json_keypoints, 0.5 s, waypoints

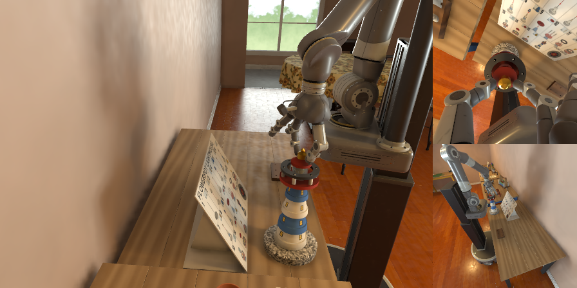R 187 310 348, 1 1 -100, 65 -76 0, 33, tips 0 -30 176, 30 124 157, 0 27 178, -30 124 157. Base. Camera 158 1155 759, 29 -85 -43, -94 -33 1
{"arm": {"points": [186.3, 308.7, 467.6, 169.4, 330.1, 347.7, 204.4, 289.7, 347.5], "thumb": [0.0, -29.7, 175.8], "index": [30.3, 124.5, 156.9], "middle": [0.0, 27.0, 177.9], "ring": [-30.3, 124.5, 156.8]}, "base": [0.0, 0.0, 0.000]}

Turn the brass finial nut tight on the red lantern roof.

{"arm": {"points": [192.3, 306.1, 492.6, 172.3, 330.9, 372.6, 214.3, 282.7, 372.6], "thumb": [0.0, -34.7, 175.8], "index": [30.3, 124.6, 156.8], "middle": [0.0, 33.0, 177.9], "ring": [-30.3, 124.6, 156.7]}, "base": [0.1, 0.0, 0.000]}
